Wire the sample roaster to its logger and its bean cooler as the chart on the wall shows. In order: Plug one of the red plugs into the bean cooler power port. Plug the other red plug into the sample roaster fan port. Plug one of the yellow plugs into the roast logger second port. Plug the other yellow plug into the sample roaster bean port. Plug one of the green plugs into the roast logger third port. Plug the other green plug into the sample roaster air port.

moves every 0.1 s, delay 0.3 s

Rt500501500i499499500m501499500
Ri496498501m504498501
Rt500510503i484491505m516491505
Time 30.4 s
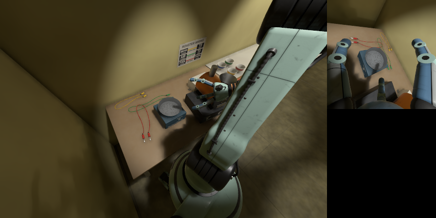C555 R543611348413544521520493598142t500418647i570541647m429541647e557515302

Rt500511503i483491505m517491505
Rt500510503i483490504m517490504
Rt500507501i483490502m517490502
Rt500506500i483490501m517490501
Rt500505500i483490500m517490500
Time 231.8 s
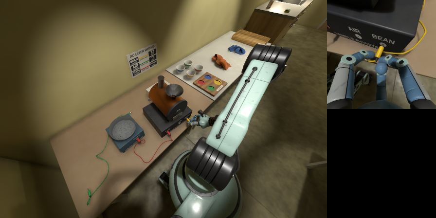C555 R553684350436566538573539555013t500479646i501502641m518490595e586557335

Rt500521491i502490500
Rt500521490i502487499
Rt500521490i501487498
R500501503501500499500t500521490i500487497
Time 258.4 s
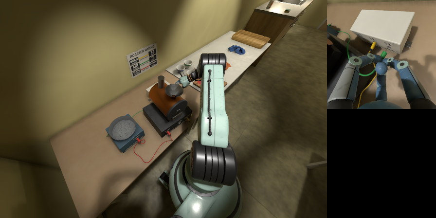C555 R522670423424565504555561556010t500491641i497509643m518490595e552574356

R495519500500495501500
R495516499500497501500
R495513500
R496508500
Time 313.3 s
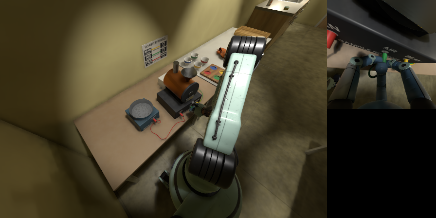C555 R558683379464570561588503548012t500494638i496516642m518490595e569553342

R500500508491501512500t500501498i497488496
R500501506494501508500t500501498i496487495
Rt500504497i497488495
Rt500508496
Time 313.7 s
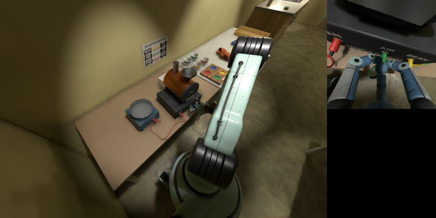C555 R558682379452571552585524546014t500492639i494514640m518490595e573553341

Rt500512493i499489496
R500500503t500493500i506494502
R500500503t500493500i507494503
Rt500493501
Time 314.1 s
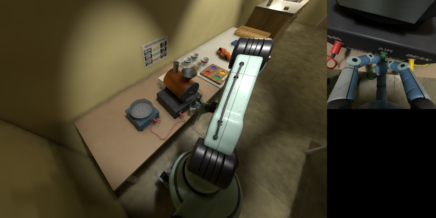C555 R558683379450570551585527545014t500491638i492513639m518490595e573554341

Rt500493500i507494503
Rt500493500i506493502
Rt500491501i504493501
Rt500490502i503492500
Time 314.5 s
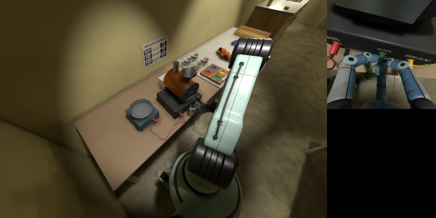C555 R558683380450570551585527545016t500483638i497510642m518490595e573554340

Rt500490502i501491499
Rt500490501i500490497
Ri500490496
hold
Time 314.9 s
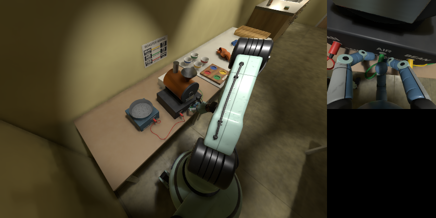C555 R559683380450570551585527545023t500471640i497509642m518490595e573554340

Ri500490496
hold
R499499499500499500500t500499501i501487497
R504499500501497498500
R509500501503495496500i501487498
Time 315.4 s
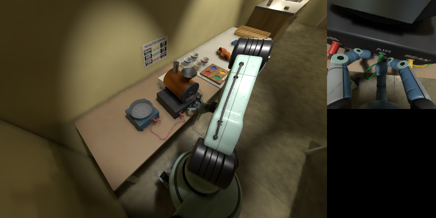C555 R559683380450570551585527545027t500465640i497508641m518490595e573554340

R511500497504493495500i501487498
R511499493504492495500i503488498
R507499492504493496500i503491498
R503499493504494496500i502495498
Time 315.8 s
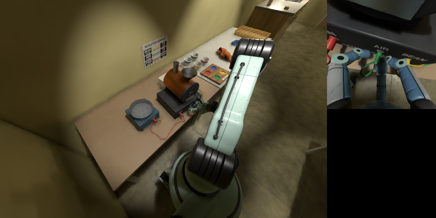C555 R562683380450571550583521552022t500464641i500499641m518490595e576554340

R501499495i498501498
R500500498500499499500i494505496
Ri491508496
R500500500i493507498
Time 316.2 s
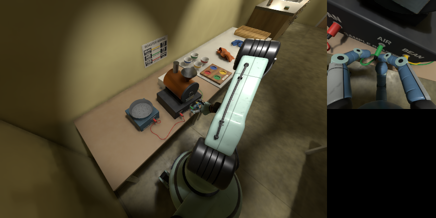C555 R564683378450571550579514560026t500464641i505497642m518490595e578554338

Ri500502502
R499499499t500501500i503498503
R497499498i504496502
R496500497
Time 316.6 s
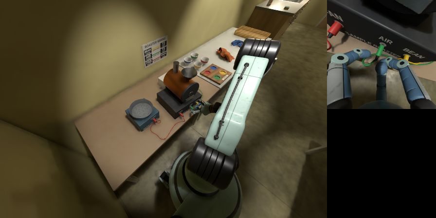C555 R564683377450571549579514560025t500464641i496504639m518490595e578554338

R497500497
Ri502499501
Ri502497501
Ri502495500
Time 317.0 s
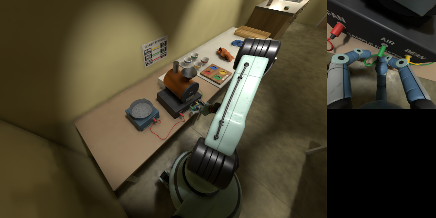C555 R563683376450571549579514560022t500465641i500502641m518490595e577553338

R499500500i503494500
Rt500497500i503493499
Rt500516498i503493498
Rt500510504i503492498
Rt500510504
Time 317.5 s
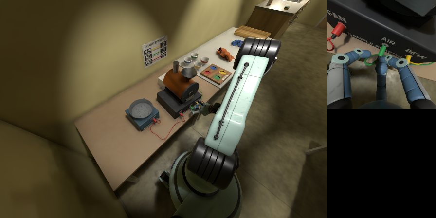C555 R563683376450571549579514560022t500465641i501501642m518490595e577553338

Rt500511502i502493499
Rt500515499
Rt500516497i502494500
Rt500519493i501494500
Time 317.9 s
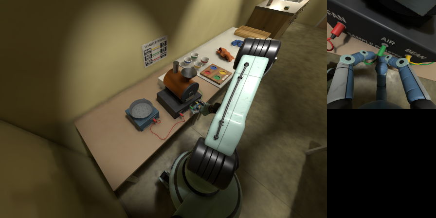C555 R563683376450571549579514560015t500476644i501500641m518490595e577553338

Rt500521491i501492500
Rt500521490i502489499
Rt500521489i501487497
Rt500521489i499486495
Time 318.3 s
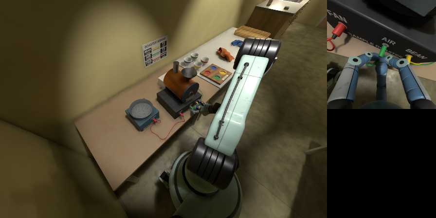C555 R563683376450571549579514560009t500487645i501504642m518490595e577553338

Ri497485493
hold
R499499502503500497500
R498499503505500494500
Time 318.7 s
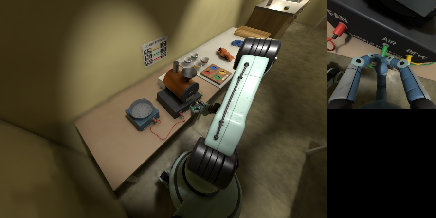C555 R563683376450571549579514560009t500491645i500508643m518490595e577553338

R498499503505500493500
R498499503505500493500
R498499503505500494500
R497499503505500494500
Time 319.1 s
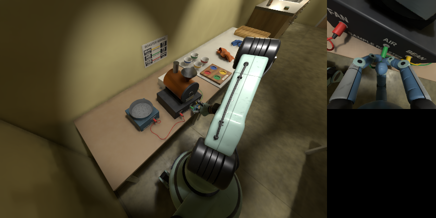C555 R562682376454572552579507561009t500493645i500509643m518490595e575552339

R498499503504500496500
hold
hold
R499500505496501505500
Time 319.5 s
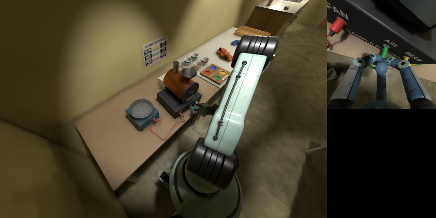C555 R562682376460572557579496561009t500493644i499510642m518490595e573551339

R499500506492501510500
R499500506492500512500
R498500507491500513500
R498500507491500513500
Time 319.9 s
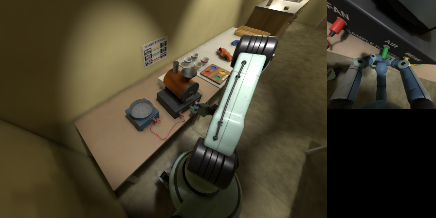C555 R562682376457572554580502561009t500493644i499510642m518490595e574551339

R499501507491500512500t500506496i502487498
R498501508491500512500i500486497
R498501508491500512500i498485496
R498501507495501508500t500510494i496484495
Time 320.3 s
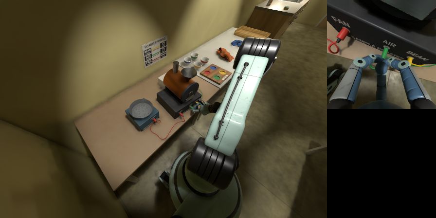C555 R561682376444570544577525559009t500494644i498510642m518490595e578555339

Rt500513493i496484495
Rt500516491i495484494
R498500504500500500500
hold
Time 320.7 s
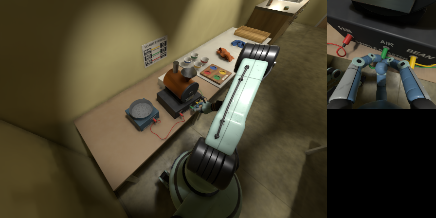C555 R561682377435566537573541555009t500492644i497509642m518490595e580558340

hold
R498500504504501495500
R497500504508500490500
R499500502507500491500
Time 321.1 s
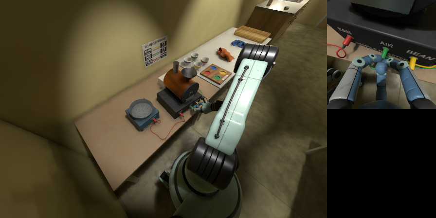C555 R561682377434566537572541556009t500493644i497509643m518490595e580558340

R501501501504501495500
R502501499502501497500
R503500499502500497500
R502500499
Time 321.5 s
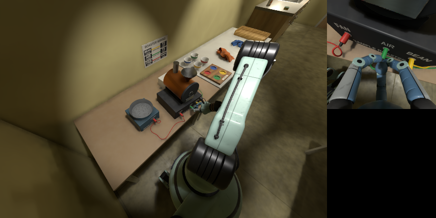C555 R561682377442569543576528559009t500493644i497510643m518490595e578555339

hold
hold
Rt500491498i505489497
Rt500489501i506489498
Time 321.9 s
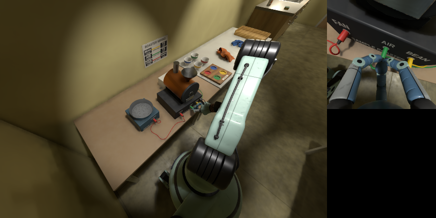C555 R562682376443570544577524559009t500493644i498510643m518490595e578554338

Rt500489501i506490498
Rt500489500i504489496
Rt500489500i502488495
Rt500489500i499487495
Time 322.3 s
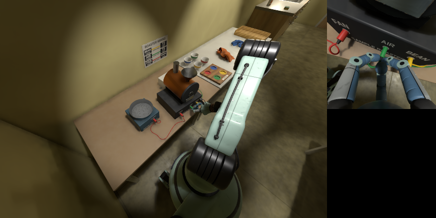C555 R562682376444570544577524559011t500484644i501505642m518490595e578554338

Rt500490499i497485495
R498499498500500500500t500489499i497486497
R498499498t500490499i498486498
Ri497487497
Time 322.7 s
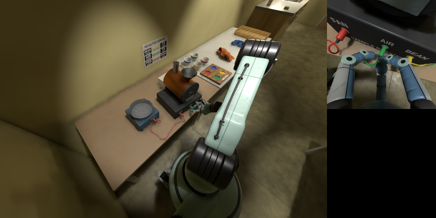C555 R562682376444570545577524559018t500472644i502502641m518490595e578554338

Rt500497500i498488496
Ri499490494
R498500499i502492496
R502499501i506495498
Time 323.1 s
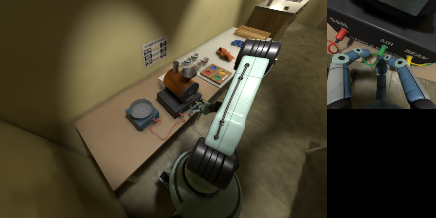C555 R562682377444570545577524559024t500461643i500499643m518490595e578554338

R506495503i506496498
R508487503i506498499
R508482501i501502500
R505487500t500502499i497504501
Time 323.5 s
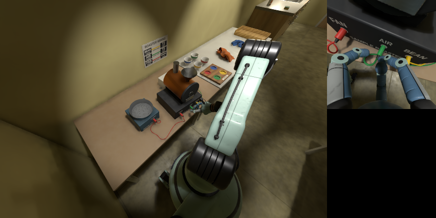C555 R564681377444570545577524559027t500461643i503497641m518490595e578554338

Rt500503499i496504501
Rt500503499i496502501
Rt500502499
R501499500
